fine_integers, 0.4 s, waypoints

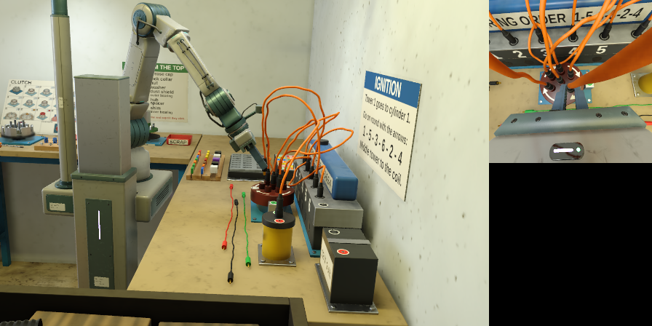R -107 -472 161, 7 -60 -80, -99 -13 0, 14. Base. Camera -1422 -523 512, 96 8 -26, 9 -99 4
-10705,-47240,16130,19803,-17415,6556,1433,0,0,0

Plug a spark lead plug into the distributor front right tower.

-10389,-48520,13945,19087,-17418,6866,0,-4,0,-1
